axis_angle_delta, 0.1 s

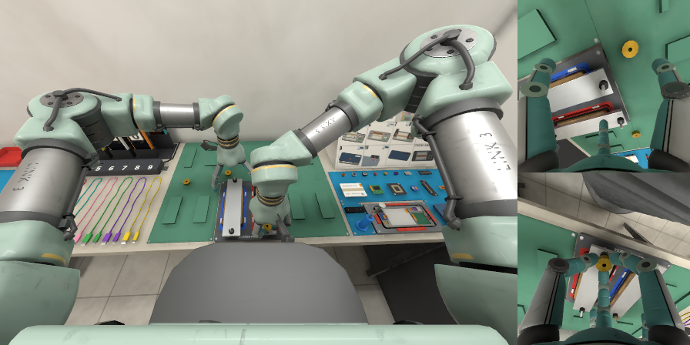R 315 -25 62, 0 1 -100, 15 99 1, 19, tips 0 -17 145, 15 9 146, -15 9 146. L 501 85 56, 0 0 -100, 98 18 0, 142, tips 0 82 146, 70 -41 147, -71 -41 147. Base. Head 0 48. Camera 105 0 521, 67 0 -75, 0 -100 0

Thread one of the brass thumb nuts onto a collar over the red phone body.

right position: 0.0 0.0 -0.5; gripper: 0.5; thumb: 0.0 1.1 -0.5; index: -1.5 -0.9 -0.8; middle: 1.4 -0.7 -0.7
left position: 0.0 0.0 0.0; thumb: 0.0 0.0 0.0; index: 0.0 0.0 0.0; middle: 0.0 0.0 0.0
base: 0.0 0.0 0.0
